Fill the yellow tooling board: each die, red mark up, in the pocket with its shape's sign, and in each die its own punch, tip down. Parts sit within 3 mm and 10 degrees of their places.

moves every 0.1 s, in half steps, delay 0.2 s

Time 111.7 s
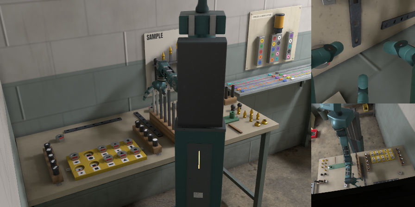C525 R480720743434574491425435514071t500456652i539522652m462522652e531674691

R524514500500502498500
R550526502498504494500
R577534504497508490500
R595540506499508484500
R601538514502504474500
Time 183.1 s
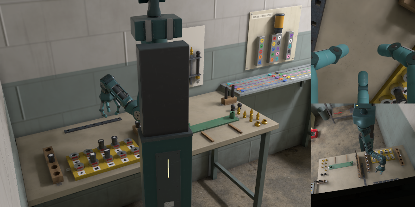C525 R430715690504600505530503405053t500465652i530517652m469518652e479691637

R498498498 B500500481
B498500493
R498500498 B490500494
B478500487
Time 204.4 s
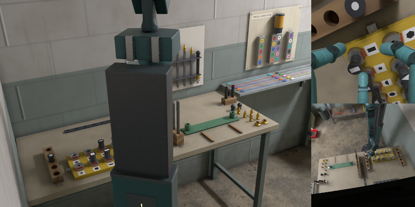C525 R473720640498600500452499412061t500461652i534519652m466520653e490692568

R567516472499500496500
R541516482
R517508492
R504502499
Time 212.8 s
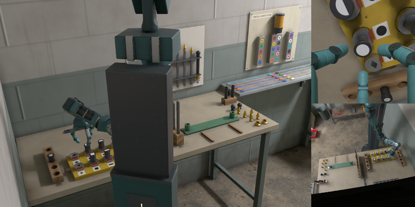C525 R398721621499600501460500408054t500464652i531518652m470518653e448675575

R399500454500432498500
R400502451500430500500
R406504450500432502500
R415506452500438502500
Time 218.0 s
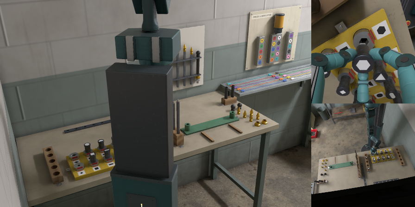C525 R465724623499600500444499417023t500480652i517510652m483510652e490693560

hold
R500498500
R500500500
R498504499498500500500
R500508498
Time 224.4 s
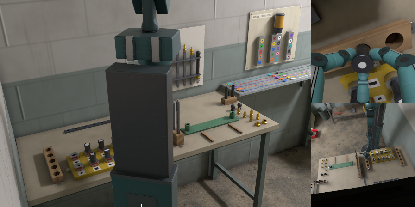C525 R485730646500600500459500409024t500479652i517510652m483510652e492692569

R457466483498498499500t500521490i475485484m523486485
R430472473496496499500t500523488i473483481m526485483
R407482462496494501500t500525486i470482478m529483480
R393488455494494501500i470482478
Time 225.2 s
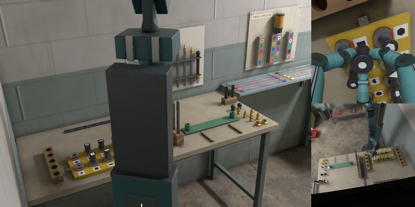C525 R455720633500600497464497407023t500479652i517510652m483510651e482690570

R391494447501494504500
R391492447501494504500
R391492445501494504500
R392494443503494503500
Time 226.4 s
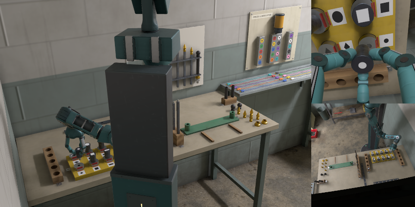C525 R397723590500600500475500403023t500479652i517510652m483510651e455682560

Ri471481478m528483480
Ri471481478m528483480
Ri471481478m528483480
R500502502i471481478m528483480
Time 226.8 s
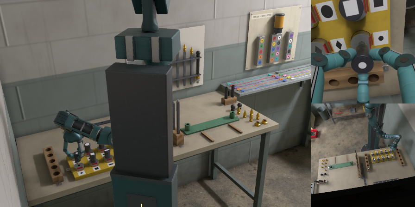C525 R396724590499600500475500403023t500479652i517510652m483510651e455682560

R501506504i471481478m528483480
R501508504i471481478m528483480
R500510502i471481478m528483480
R500512500i471481478m528483480
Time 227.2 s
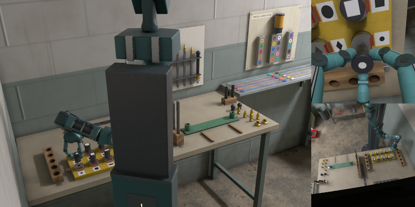C525 R396725590499600500476500403023t500479652i517510652m483510651e455682560

R500514498i471481478m528483480
R500518498i471481478m528483480
R500520500i471481479
R500512500i471481479
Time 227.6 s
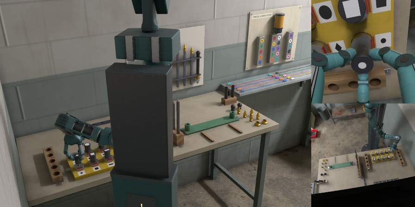C525 R396729590499600500475500403023t500479652i517510652m483510651e456683560

Ri471481478m528483480
Ri471481478m528483480
Ri471481478m528483480
R502500500t500518492i479486487m521487488
R500502500t500505498i493496497m506496497
R500504500t500499500i501500500m499500500
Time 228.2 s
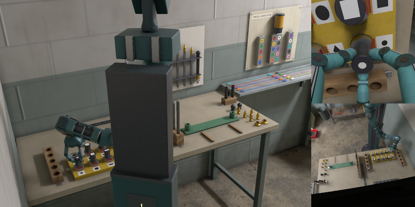C525 R396731590499600500476500403023t500479652i517510652m483510651e456683560

R500502500t500499500
Rt500499500i501501500m499501500
Rt500498499i501501499m499501499
Rt500494500i507504500m494503500
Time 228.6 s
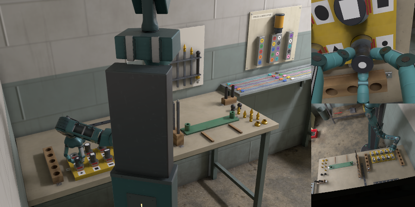C525 R396731590499600500476500403029t500476652i519511652m481511652e456683560

Rt500487500i512507500m489507500
R500496500t500490500
R500480500i506504500
R500462502t500499500
R503456505
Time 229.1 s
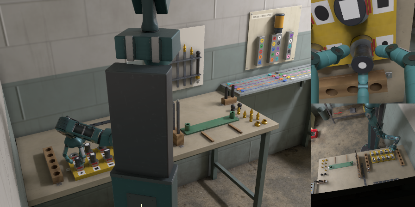C525 R396731590499600500475500403051t500465652i529517652m471517652e456683560

R508458519498502499500
R524464550497502497500
R539470581497502497500
R553482603497502497500
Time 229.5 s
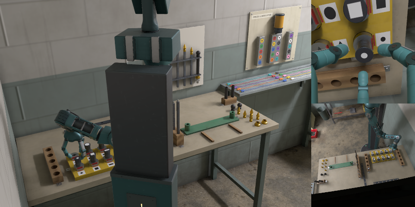C525 R399721595500600499475499403054t500465652i530518652m470518652e455682563

R560492615497502495500
R566500616
R567500614500500498500
R571500611500500498500
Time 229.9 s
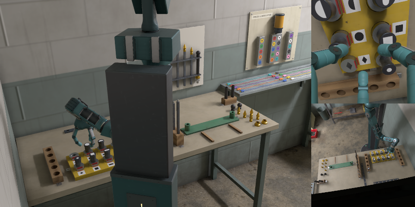C525 R409718616503600496473497404054t500465652i530518652m470518652e459682574

R573500610
R576502608
R578500605
R581498602
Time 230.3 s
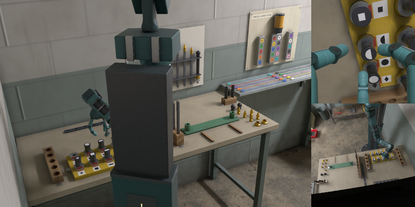C525 R425718640504600495473496404054t500465652i530518652m470518652e464680585

R585498599502498501500
R587500599
R588502597505498503500
R587504593507498504500
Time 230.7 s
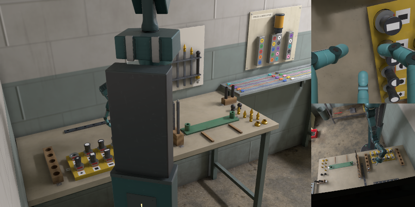C525 R446718666503600495474496403054t500465652i530518652m470518652e471677596

R581510582
R564520561505500503500
R542524541505500503500
R521516520
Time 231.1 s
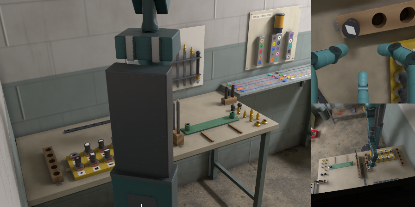C525 R462720682501600498475498403054t500465652i530518652m470518652e479672606

hold
hold
hold
hold
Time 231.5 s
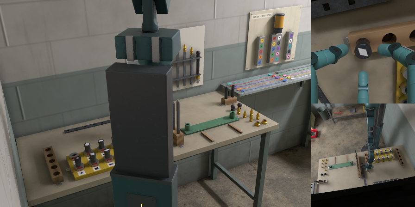C525 R466723686500600499475499403054t500465652i530518652m470518652e480672607

R500502500
R498512500t500504500i496498500m504498500
R498524500
R498534500t500504500i496498500
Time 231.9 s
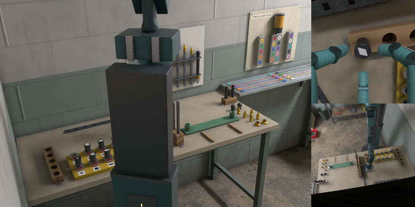C525 R465724686500600500475500403052t500465652i530517652m470517652e480672607

R500538498t500504500i496498500m504498500
R500532498t500504500i496498500
R500524500t500504500i496498500m503498500
R500512500t500504500i496498500m503498500
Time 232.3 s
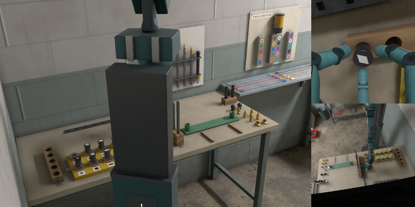C525 R465732686500600499475500403040t500472652i524514652m475514652e480672606

R500504500t500504500i496498500m503498500
Rt500504500i496498500m503498500
Rt500504500i496498500m503498500
Rt500504500i496498500m503498500
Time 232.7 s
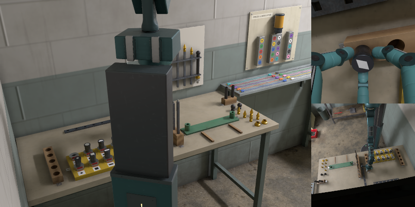C525 R465733686500600500475500403032t500476652i521512652m478513652e480672606

Rt500499500i499500500m503498500
Rm504498501
hold
Rt500501500i498499499m501500500
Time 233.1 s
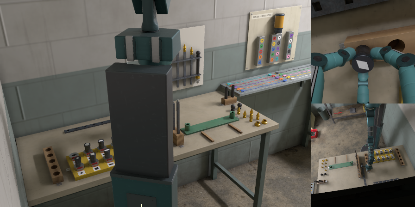C525 R465733686500600500475500403029t500476653i519511653m481511652e480672606

Rt500511496i486492493m512493493
Rt500520491i475486485m522487485
R500498500t500525486i468482478m529483478
R500494500t500524487m528484480
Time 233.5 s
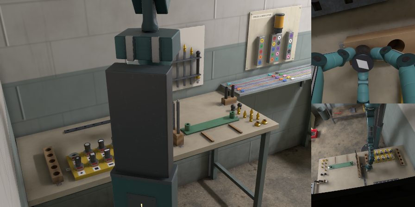C525 R465733686500600500475500403024t500478652i518510652m484509652e480672606

R500488502
R500476502
R500464500
R495458497
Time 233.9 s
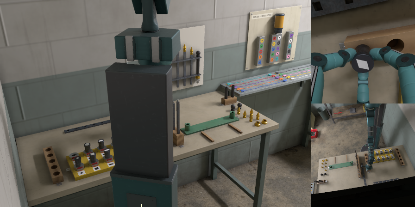C525 R465731686500600500475500403023t500479651i518510652m484509651e480672606

R486460491500502500500
R460464478498506500500
R436472462494512499500
R412482449494516499500
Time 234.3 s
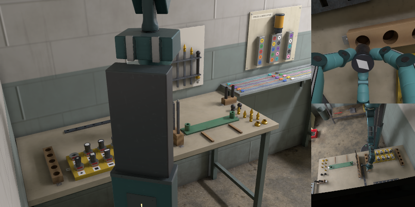C525 R461723684500600499473499404023t500479651i518510652m484509651e478672605

R398490440494518499500
R394494434494520499500
R396496432494520499500
R399496429496520499500
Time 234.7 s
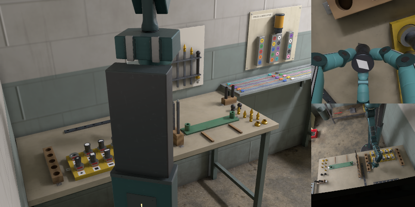C525 R437721669500600494459495409023t500479651i518510652m484509651e467671602

R401494427498520500500
R402494422500520500500m527485482
R403494420500520502500
R407494417502520501500
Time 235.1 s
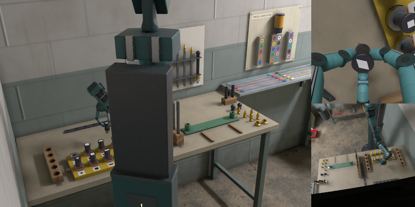C525 R415720653499600494445494417023t500479651i518510652m484509651e454668596

R411494416502520501500
R414492411502518501500
R421494406504518501500
R432502403504520499500
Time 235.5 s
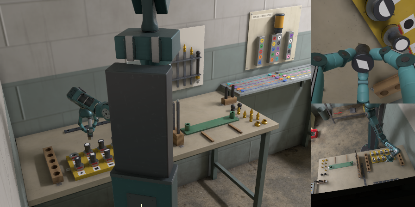C525 R396719634497600497434496425023t500479651i518510652m484509651e443664588

R447510405501518498500
R464518424501514496500
R478524448501508496500
R492516475500504498500
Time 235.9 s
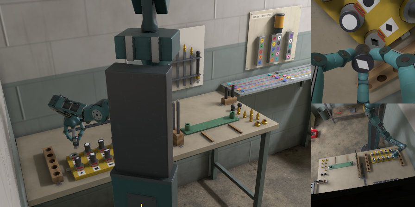C525 R386722617499600500426499433023t500479651i518510652m484509651e434659579

R499504494
hold
hold
R500500500500498500500
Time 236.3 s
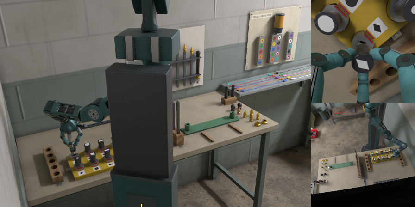C525 R385724614500600500424500435023t500479651i518510652m484509651e432658578

R498504500498494499500
R498508500
R500510500t500524487i469483478m526486483
R502510500
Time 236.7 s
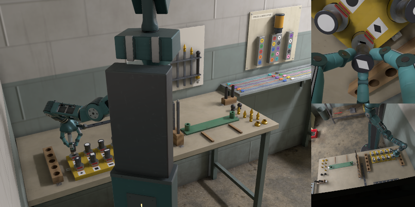C525 R384726614501600498426500433023t500479651i518510652m484509651e431657578

R500512500
R500516500
R500520500
R500512500
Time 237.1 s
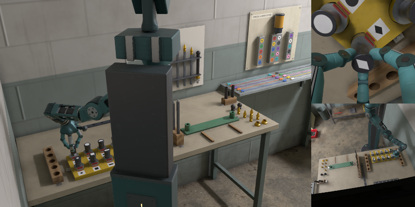C525 R384729614501600498426499433023t500479651i518510652m484509651e430656579

R500502500
hold
hold
hold
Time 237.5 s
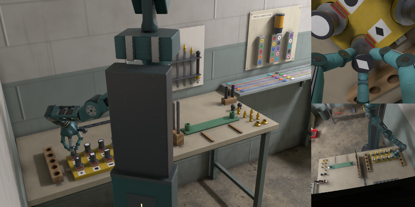C525 R384731614501600498426499433023t500479651i518510652m484509651e430654579

hold
R500504500t500513494i483491491m514492493
R500506500t500500501i499500500m501500500
Rt500499500i501500500m499500500
R502500500t500499500i501501500m499501500
Rt500499499i501501499m499501499
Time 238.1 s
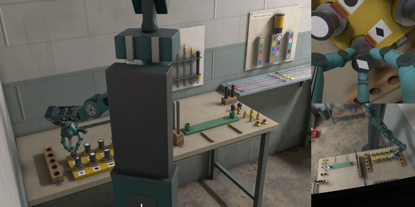C525 R384731614501600499426499433027t500477652i519511653m483510652e429653579

Rt500498499i502501499m498501499
Rt500490500i508505500m490506500
R500498500t500485501i513507501m486508501
R500484500t500482501i516509501m483510501
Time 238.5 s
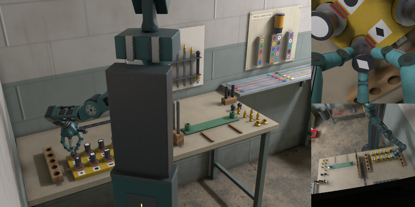C525 R384731614501600498426499433031t500475651i521512652m481511651e429654579

R500470500t500482500i516509500m483510500
R500462500t500484500i515509500m485509500
R502460500500498500500t500490500
R506456507500486500500t500496500
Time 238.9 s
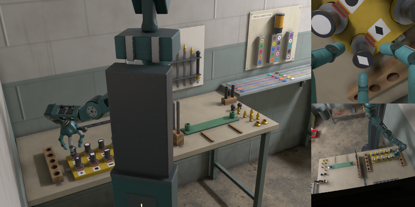C525 R384727614501600499426500433073t500453652i538522653m462522652e431657579

R516450515498472500500
R532444523498456500500
R548442528498444500500
R555442526500440500500
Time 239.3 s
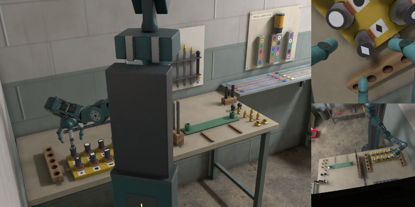C525 R387717616500600498437499422089t500447652i546527653m455526652e437664578

R556444522502442500500
R547454516502452500500
R533466509502466500500
R517482504502482500500
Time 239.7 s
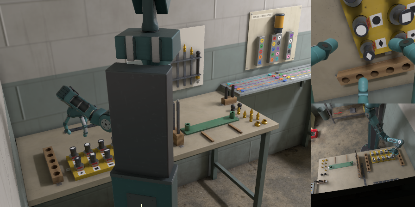C525 R398704621501600499475499403089t500447652i546527653m455526652e448673578

hold
hold
hold
R500500500
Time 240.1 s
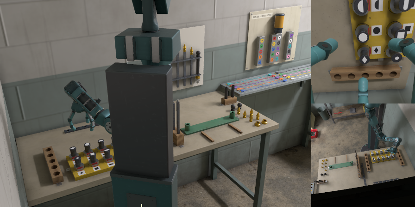C525 R402701622501600500487500401089t500447652i546527653m455526652e449675577

hold
hold
hold
hold
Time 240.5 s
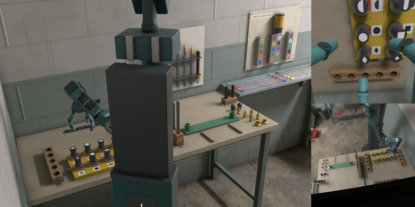C525 R402701622501600500486500401089t500447652i546527653m455526652e449675577

hold
hold
hold
hold
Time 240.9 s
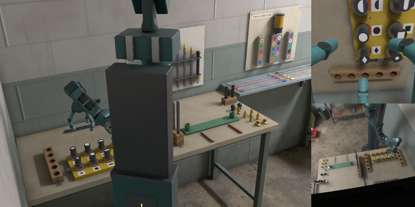C525 R402701622501600500486500401089t500447652i546527653m455526652e449675577

done
